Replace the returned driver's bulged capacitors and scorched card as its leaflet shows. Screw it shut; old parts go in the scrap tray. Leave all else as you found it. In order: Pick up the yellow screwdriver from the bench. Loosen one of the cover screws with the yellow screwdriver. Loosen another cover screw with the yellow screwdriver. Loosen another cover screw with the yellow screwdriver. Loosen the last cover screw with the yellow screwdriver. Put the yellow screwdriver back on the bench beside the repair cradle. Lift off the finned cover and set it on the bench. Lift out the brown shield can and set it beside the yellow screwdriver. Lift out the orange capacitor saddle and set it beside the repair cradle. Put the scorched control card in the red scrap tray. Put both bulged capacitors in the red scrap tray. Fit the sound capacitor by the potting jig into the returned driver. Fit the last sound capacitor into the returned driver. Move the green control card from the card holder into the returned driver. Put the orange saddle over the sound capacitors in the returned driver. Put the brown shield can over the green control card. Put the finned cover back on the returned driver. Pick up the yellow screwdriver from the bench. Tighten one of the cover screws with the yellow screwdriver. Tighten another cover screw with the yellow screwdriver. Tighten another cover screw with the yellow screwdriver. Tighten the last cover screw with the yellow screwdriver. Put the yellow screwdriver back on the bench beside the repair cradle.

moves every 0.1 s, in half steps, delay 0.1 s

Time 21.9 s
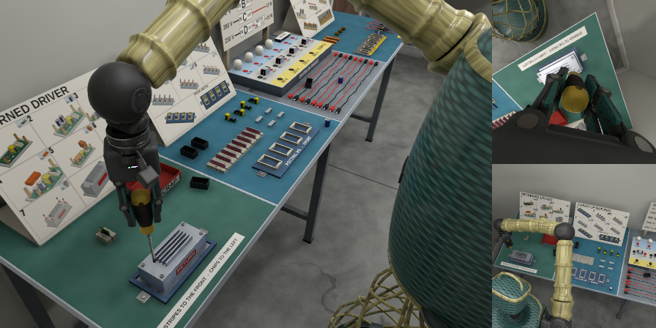C539 R451622372500600500403500476031e519525464

hold
R500498500
R500490500
R497482501
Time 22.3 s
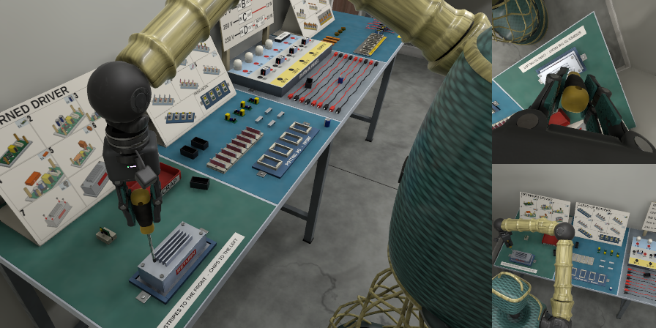C539 R451622372500600500403500477031e519525464

R486486503
R474494505
R468500506e490516496
R468504506
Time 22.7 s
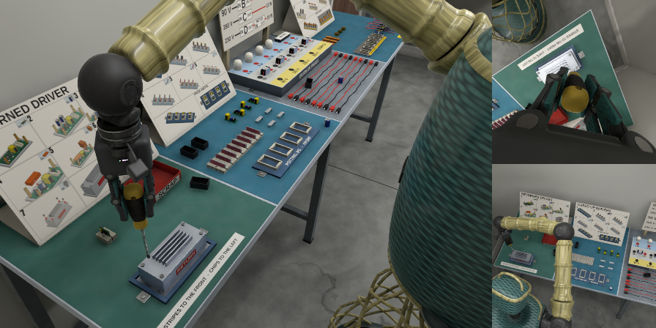C539 R447620373500600500403500477031e519524463

R482518503
R494530501
R501524498
hold
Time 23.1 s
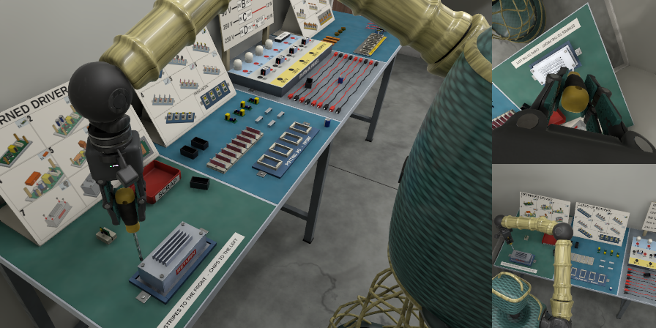C539 R444624373500600500403500477031e517528462

hold
hold
R500500500
hold
R500504500
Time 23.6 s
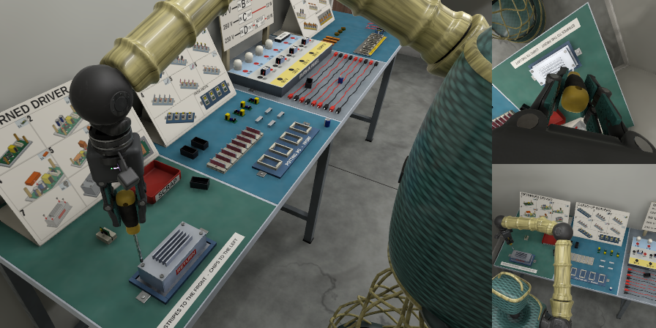C539 R444624373500600500403500477031e516528462

R501506498
R501510498e499510506
R500512500500494500500
R502508501500456500500
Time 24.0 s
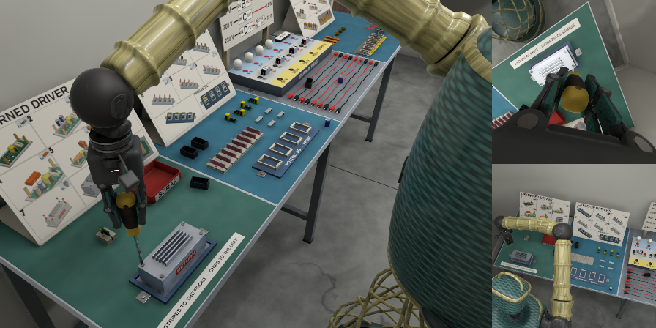C539 R444626373500600500403500476031e516529462

R503508502499414502500e492536524
R503508502500394500500e491546530
R502508504500390500500e489548526
R501508503500392500500e491542522
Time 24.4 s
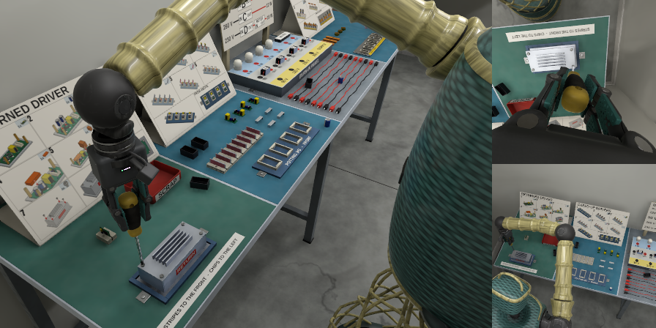C539 R445626373499600500428500431031e515535466

R501508503502390501500e491542518
R501506503502392501500e494538517
R498506503500394500500
R498506503500394500500e493536512
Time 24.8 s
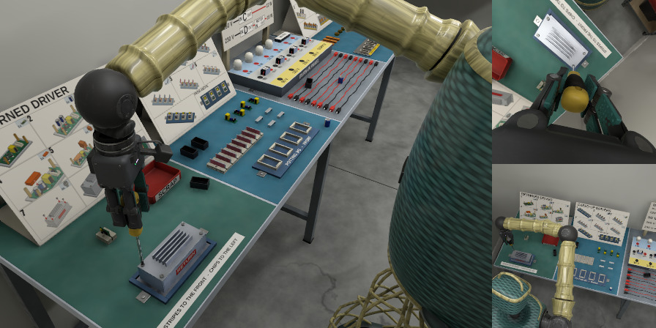C539 R445626374499600500499500400031e513543470

R499506502500396500500
R499506502501396503500e494534510
R499506502499394502500
R497506501500396500500e495532508
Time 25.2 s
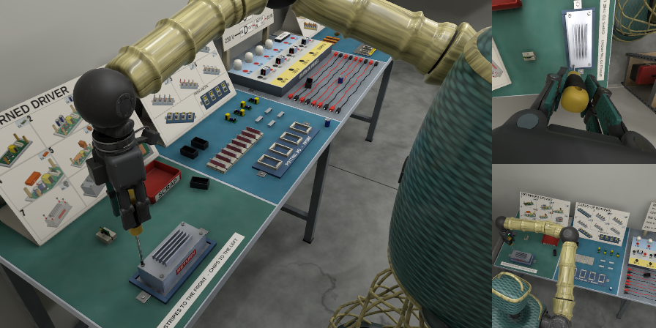C539 R445626374500600500570500428031e512549472

R497506501500396500500e494532506
R500506500499396502500e496528507
R500506500499396502500e497526508
R500506500499396502500e496530507
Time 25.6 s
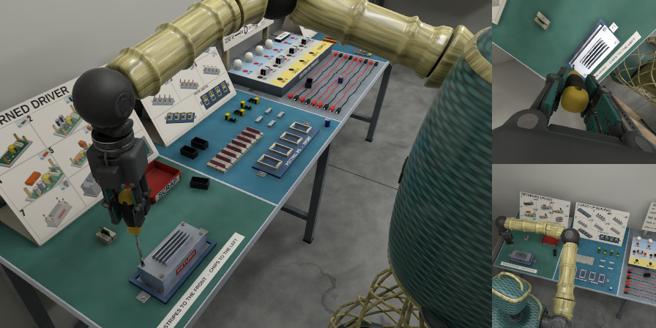C539 R445626374500600500600500497031e511555474

R500506500500394500500
R500506500500394500500e497526505
R502506501500394500500
R501506503500396500500e499522506
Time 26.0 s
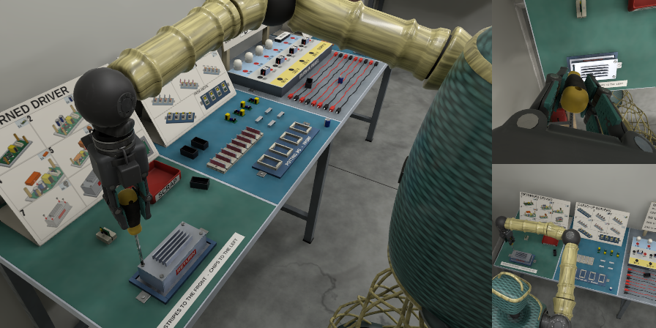C539 R445626374499600500574500568031e511560475

R499506502500396500500e496526502
R499506502501394498500
R499506502501394498500e497520501
R499506502502404501500
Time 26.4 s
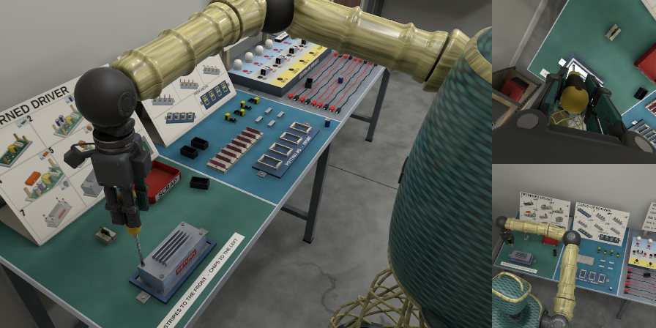C539 R444626374499600500505501600031e510563476

R499506502502438501500e497514498
hold
R499506502501496498500
hold
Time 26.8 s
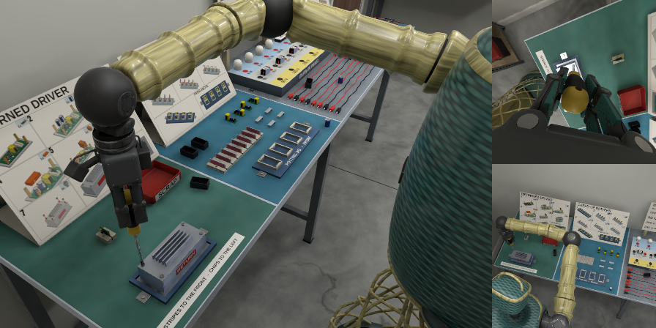C539 R444626374499600500460500592031e510566476

hold
R502498501
R502490501502508501500
R500488500500544500500e501486498
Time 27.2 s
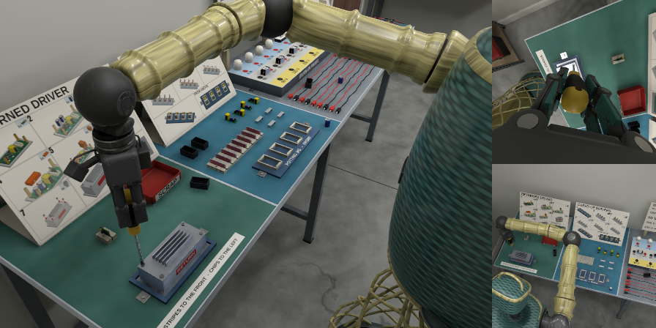C539 R444626374500600499460500592031e510566476

R502492501501582498500e500484496
R502498501501600498500e500484496
R500500500500602500500
R501498498500602500500e504480500
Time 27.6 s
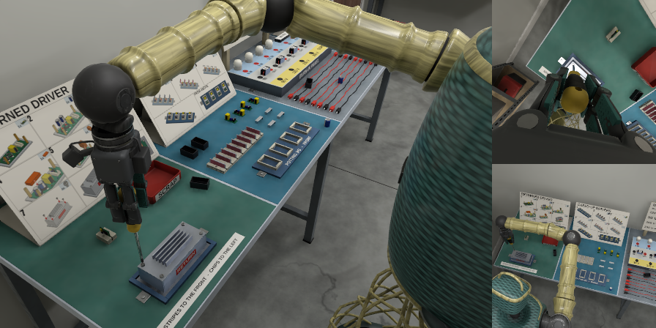C539 R445625374500600500518500598031e511563476

R503496499500604500500e503484499
R503500499500602500500e502482497
R500500500500604500500e504478498
R501500498498604499500e501480494
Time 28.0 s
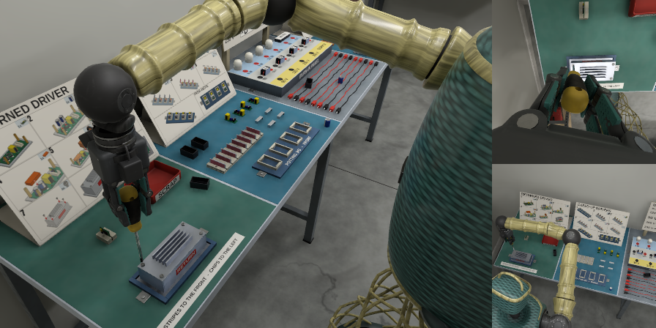C539 R445625374499600500581500558031e511558475

R501496498498604499500e503476495
R501498498501604498500e505476496
R500498500501604498500e503476492
R499500497500602500500e504474493
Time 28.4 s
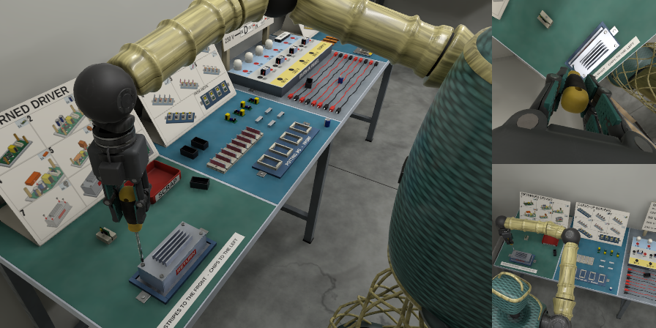C539 R445624374500600500599500484031e512554474

R499500497500604500500e504476493
R499498497500604500500
R500498500500604500500e505468489
R498498499500604500500e505472489
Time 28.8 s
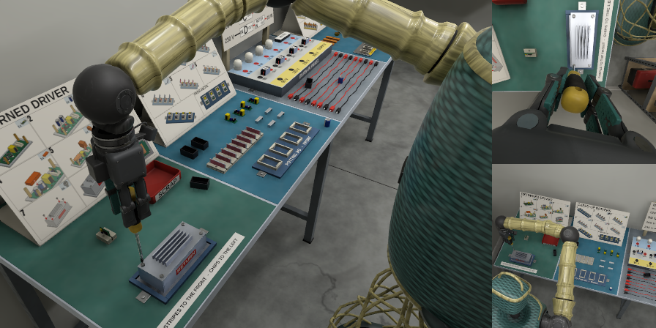C539 R445625374499600500560501420031e513548472

R500500500498606499500
R498498499498606499500e506468487
R498498499500606500500e507466485
R498498499500606500500e506466483
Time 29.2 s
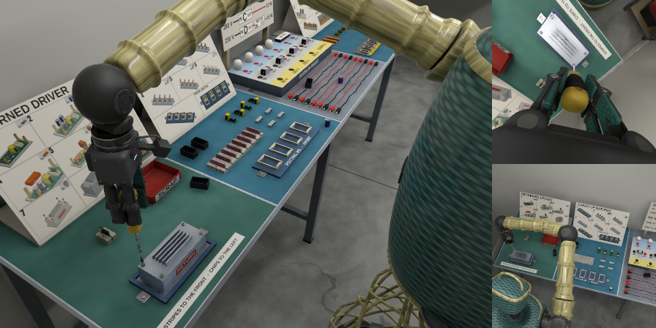C539 R444624374500600500486500401031e514541470

R500498500499610497500e509462482
R500498500498608499500e508462479
R500500500500608500500e509460475
R500500500500602500500e510460476
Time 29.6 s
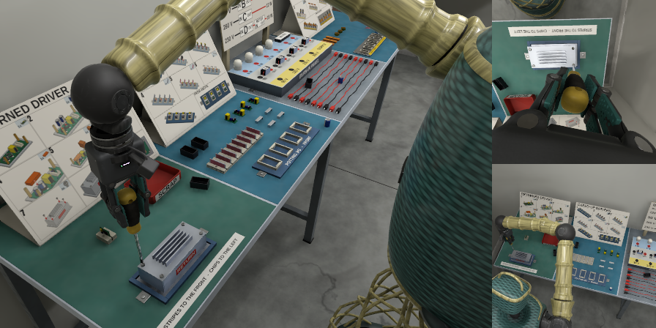C539 R444625374500600500419500441031e516533466

R498498499500564500500
R500498500500524500500
hold
hold
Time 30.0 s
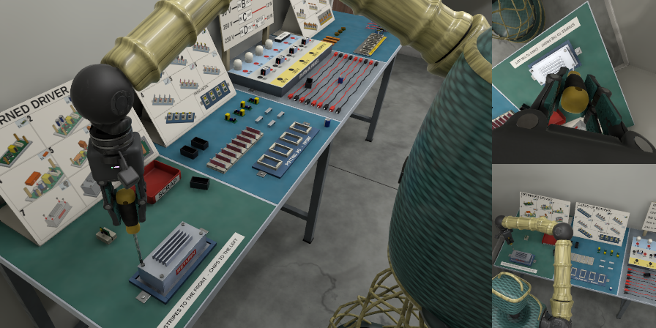C539 R444625374499600500403499477031e517527462

R502502501
R502504501
R502508501
R500510500500492500500
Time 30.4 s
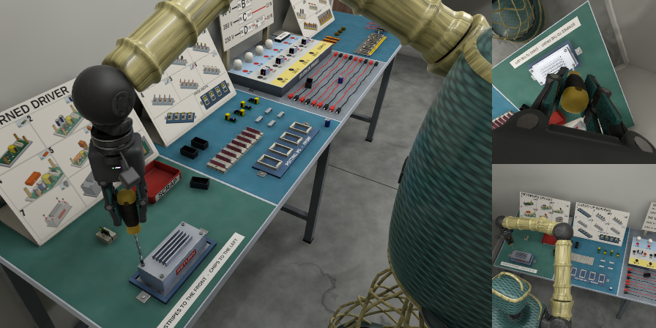C539 R444625374499600500403499477031e517527462

R498506499500456500500e492528514
R497504501500414500500
R497504501500394500500e488546523
R498504499500392500500e488546523
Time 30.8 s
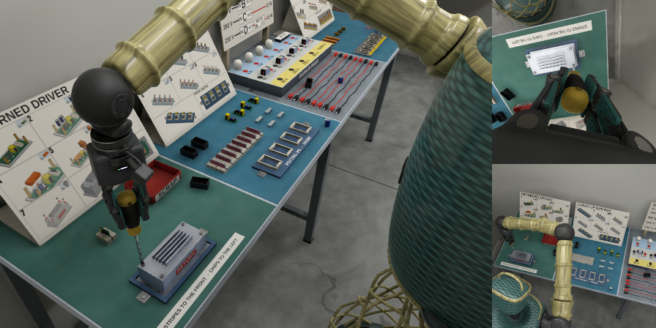C539 R444626374500600500421500439031e516532464

R501504498499390502500e489544521
R501504498499390502500e491540518
R500504500499392502500e492540516
R500504500500396500500e492538514
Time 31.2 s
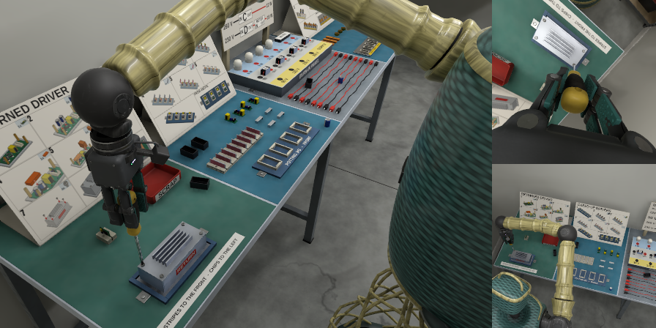C539 R444626374500600500490500401031e514540469

R500504500500396500500e493534512
R500504500500396500500e494532510
R502504501502396501500e495532511
R502504501501396503500
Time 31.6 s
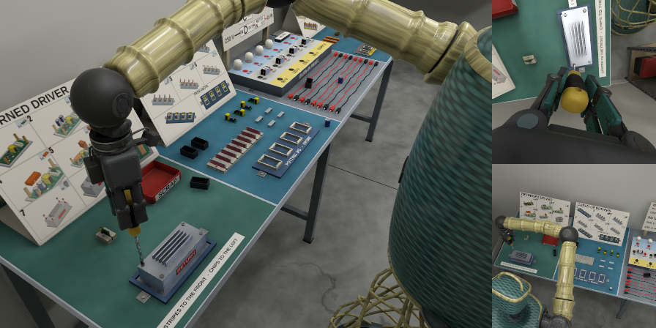C539 R444626373500600500562500422031e512548471

R502504501499394502500e496528510
R500504500500394500500e496532510
R499504502502396501500e496530507
R499504502502396501500
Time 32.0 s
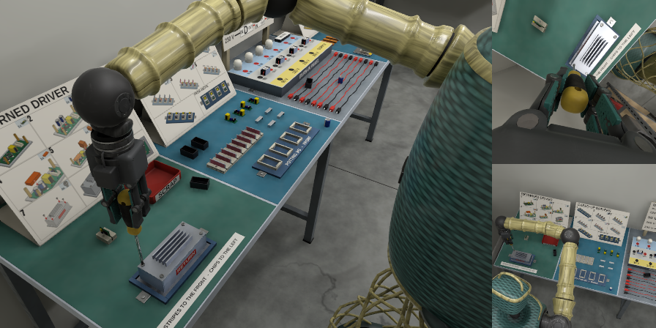C539 R444626374500600500599500487031e511554473

R500504500499396502500e497522505
R500504500499394502500e496530507
R500504500499396502500
R500504500499396502500e499520506
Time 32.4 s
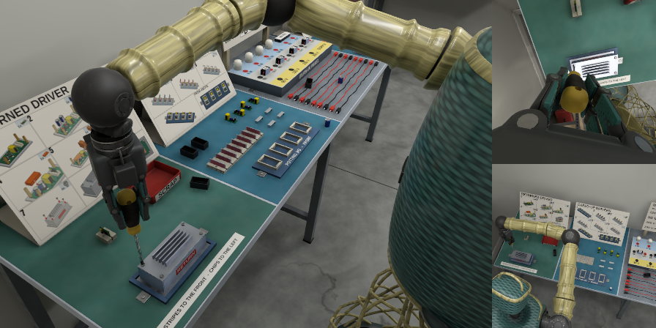C539 R444626374500600500580500560031e511558474

R501504498500394500500e496526502
R500504500500394500500e496526502
R500504500500396500500e498520503
R502504501500394500500e500516504
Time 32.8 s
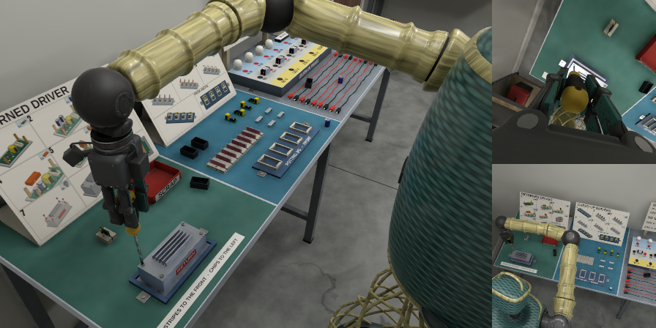C539 R444626374500600500515500599031e510563475

R502502501500402500500e499514502
R499494502500438500500
R499488502500484500500
R500488500502538501500e501488498
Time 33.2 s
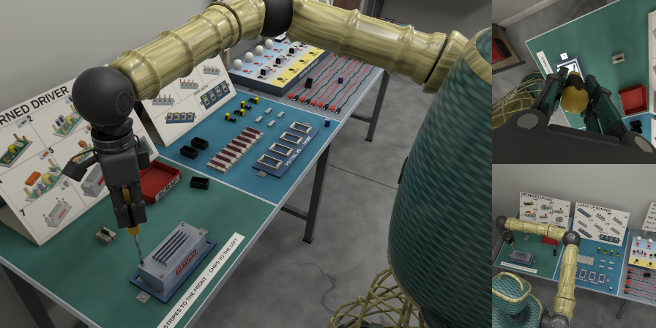C539 R444625374500600499461501592031e510565476

R501494498503582499500e500486496
R501498498501600498500
R501500498500602500500e503482499
R501498498500602500500
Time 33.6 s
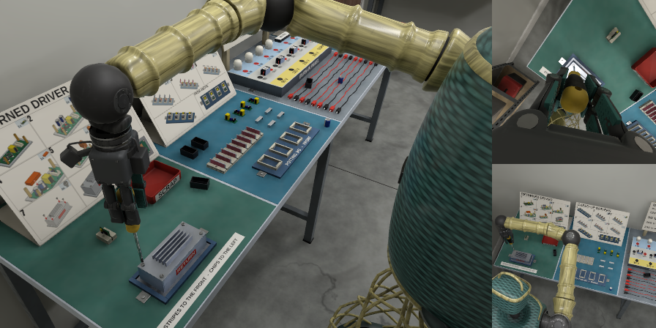C539 R444624374500600500518500598031e510562475

R501498498500604500500e502482497
R500498500500604500500e502484497
R500500500500604500500e502484497
R500498500498604499500
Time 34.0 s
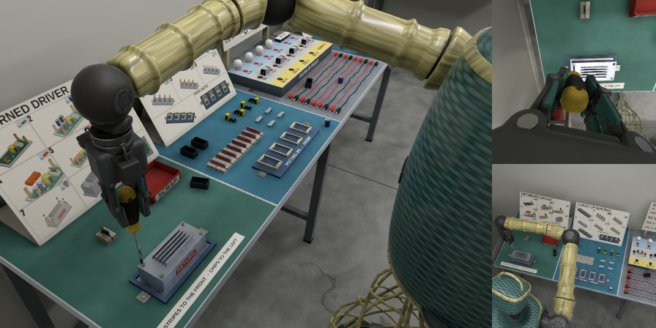C539 R444624374500600500581500558031e511558474

R501498498498606499500e503476495
R501498498501604498500e503480495
R498498499501604498500e503478492
R498498499500604500500e504474493
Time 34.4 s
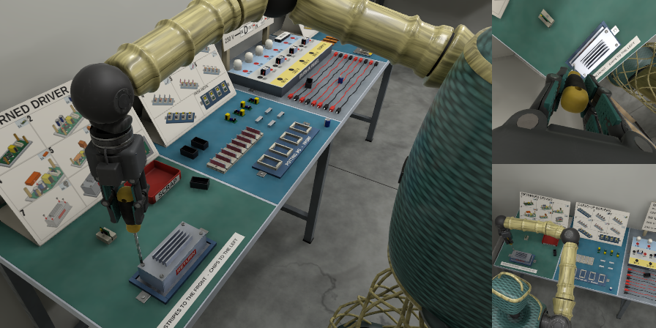C539 R444624374500600500599500484031e511553473

R500500500500604500500
R500498500500604500500e505470492
R500498500500602500500
R500500500500604500500e505472489
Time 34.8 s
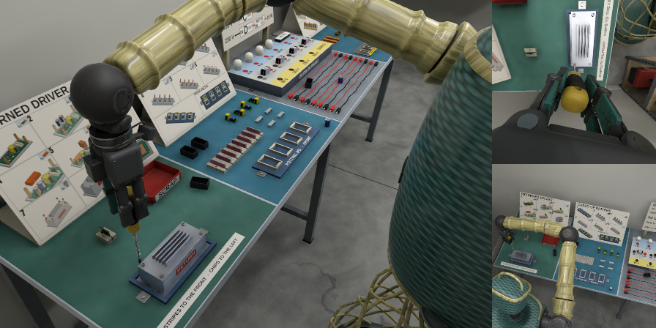C539 R444624374500600500560500420031e513547471

R500498500501608498500
R500498500498608499500e506468487
R500498500500610500500e509466489
R503500499500610500500e508466484
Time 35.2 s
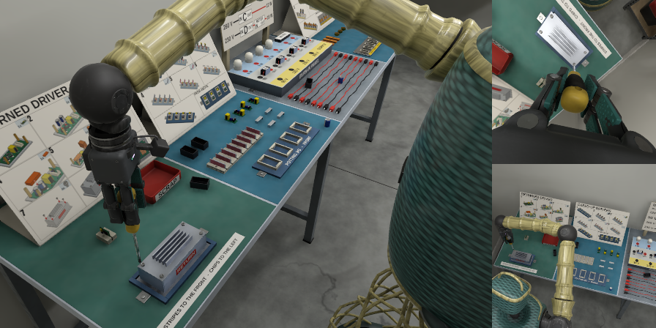C539 R444624374500600500484500401031e514540469

R500500500500606500500
R500500500498606499500e510460480
R500498500498608499500e510462480
R502498501500600500500e509464478
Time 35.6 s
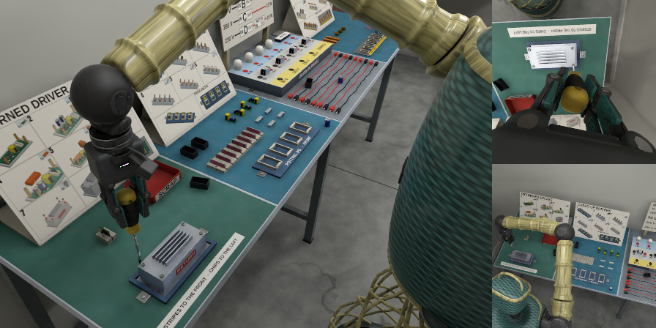C539 R444625374500600500418500443031e516532465

R502498501500560500500
R501498498
hold
hold
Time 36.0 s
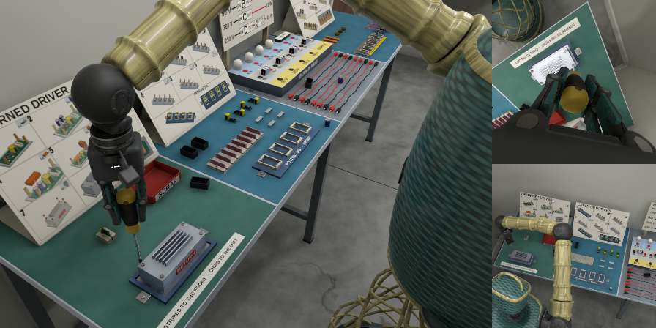C539 R444624374499600500403499477031e517527462

R503502499
R504506500
R503510502
R502510501500494500500
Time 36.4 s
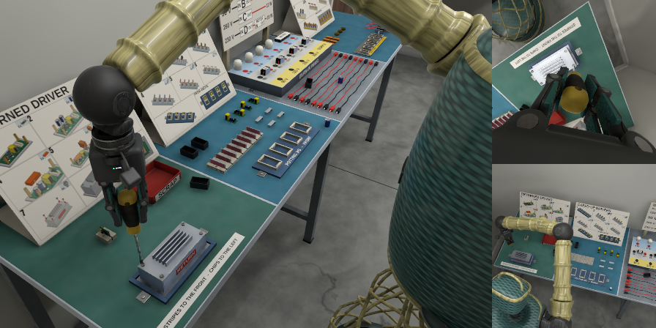C539 R444625374499600500403499476031e517527462

R500506500500456500500e493522512
R497504501502414501500e489540521
R496504502500394500500
R496504502500392500500e488546523
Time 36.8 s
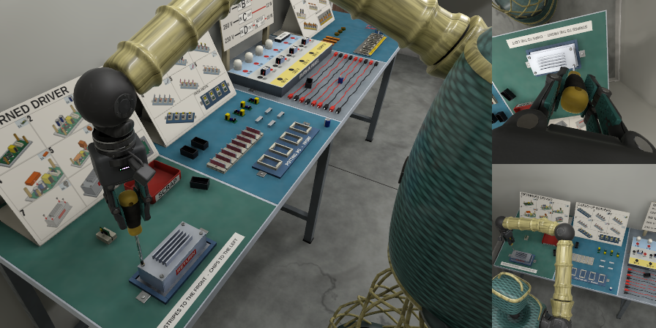C539 R444626374500600500421500439031e516531464

R497504501499390502500
R498504499499388502500e490542520
R498504499501392503500e489544517
R498504499501394503500
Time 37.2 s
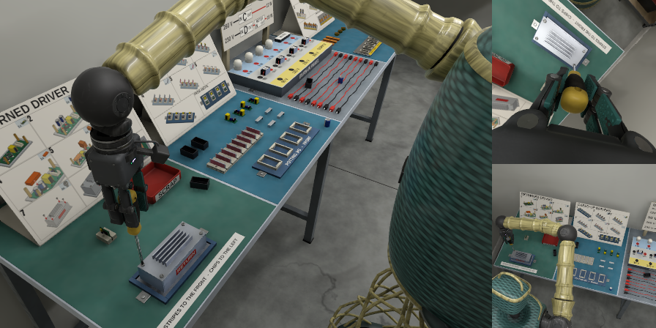C539 R444626374500600500489500401031e514539469

R500504500500394500500e493536512
R500504500500394500500e493538512
R500504500500394500500e494536510
R500504500500394500500e495532508
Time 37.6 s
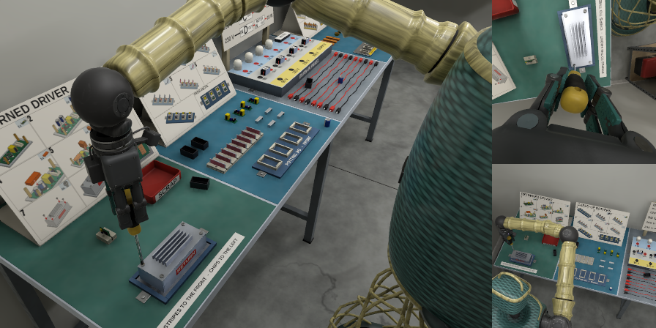C539 R444626374500600500562500422031e512547471

R500504500499396502500e495530508
R500504500499396502500e495530508
R500504500499396502500
R501504498501396503500e495526504
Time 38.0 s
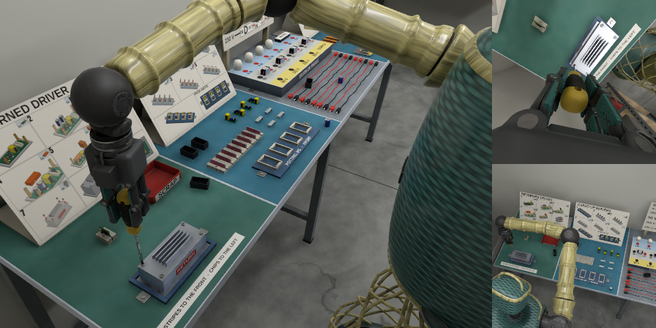C539 R444626374500600500599500488031e511553473

R501504498501396503500
R500504500500394500500e497526505
R500504500500396500500e495528504
R500504500500394500500e497526505
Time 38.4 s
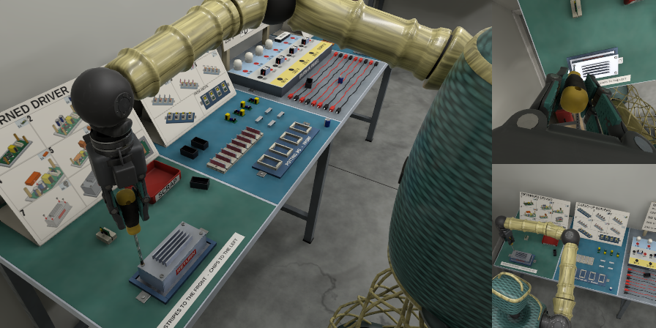C539 R444626374500600500580500560031e511558474

R500504500500396500500e499522506
R501504498500396500500e498522503
R502504501500394500500e498520503
R502504501500394500500e498520503
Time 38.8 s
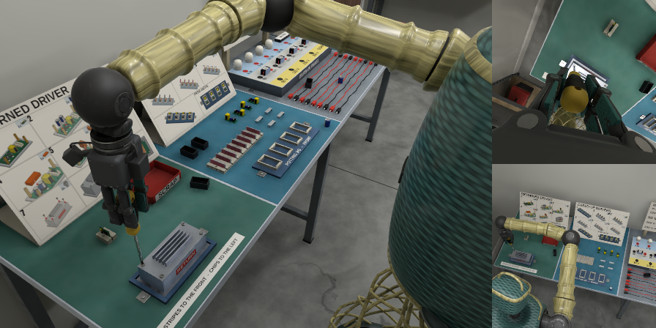C539 R444626373500600500515500599031e510562475

R502504501500402500500
R500496500502438501500e498508499
R500490500503484499500
R500488500501538498500
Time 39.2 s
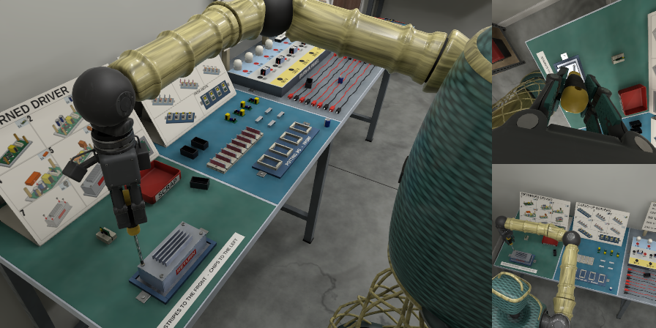C539 R444625373500600500461500592031e510565476

R500492500500580500500e502478497
R501496498500600500500e503484499
R500500500500604500500e503484499
R498500499500604500500e502482497
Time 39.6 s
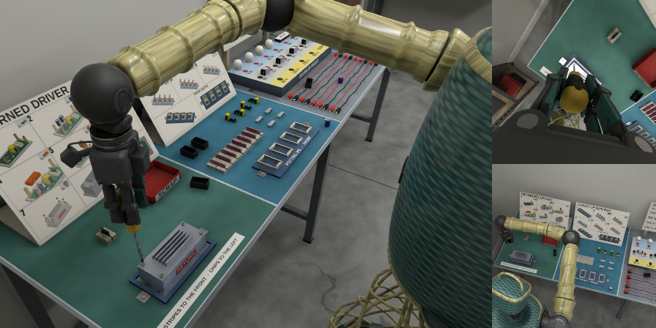C539 R444624374500600500518500598031e510562475

R501498498500604500500e502482497
R501498498500602500500
R500500500500604500500e501478494
R500498500498602499500
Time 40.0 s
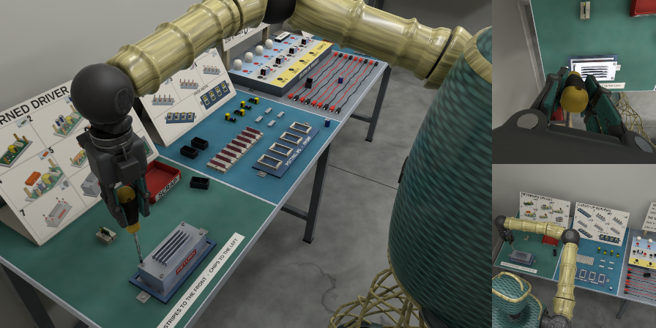C539 R444624374499600500582501558031e511557474

R499500502499602497500e503480495
R499498502501604498500e503478492
R500498500500604500500e503476492
R500498500500604500500e504472493
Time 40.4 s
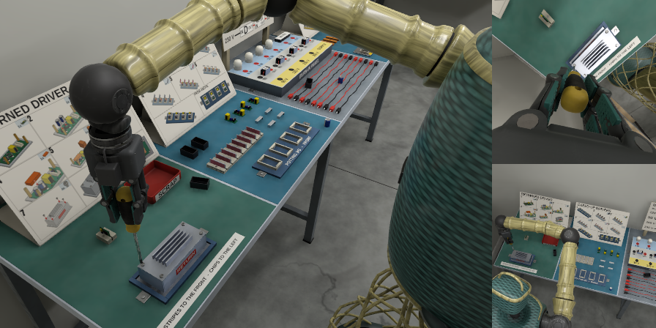C539 R444624374500600500599500484031e511553473

R500500500500604500500e504474493
R500498500500604500500e505472492
R500498500500604500500
R502498501499602497500e506470490
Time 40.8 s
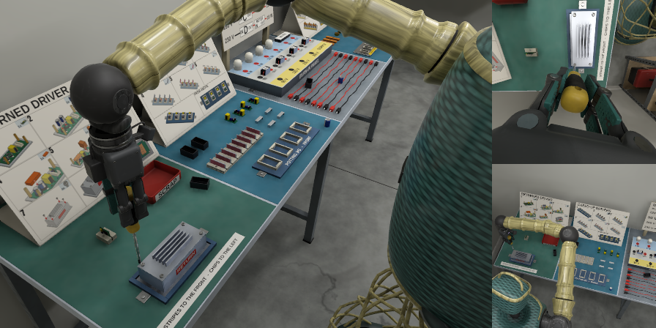C539 R444624374499600500559500420031e513547471

R502498501498602499500e505472492
R500500500500604500500e507468488
R500498500500606500500e508464484
R502498497501608498500e509464482
